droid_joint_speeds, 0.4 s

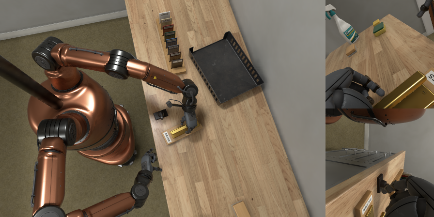R joints 99 47 67 117 -11 40 -153, 370 -337 82, 64 13 -76, -20 98 -1, 61, tips 13 -11 103, 12 89 103, 5 37 62, -8 34 55. L joints -32 83 -24 44 -125 -58 107, 534 -219 64, -25 -12 -96, -24 97 -5, 22, tips 13 -16 105, 13 -63 105, 5 -37 62, -8 -34 56. Torso joints 200. Camera 393 -417 1120, 5 29 -96, 98 -22 -1

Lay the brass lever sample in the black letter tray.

[0.00, 0.00, 0.00, 0.00, 0.00, 0.00, 0.00, 0.24, 0.000, 0.000, 0.000, 0.000, 0.000, 0.000, 0.000, 0.000, 0.000, 0.000, 0.000, 0.000, 0.00, 0.00, 0.00, 0.00, 0.00, 0.00, 0.00, 1.00, 0.001, -0.022, -0.007, 0.002, 0.022, -0.007, 0.000, 0.000, -0.003, 0.000, 0.000, -0.006, 0.000]
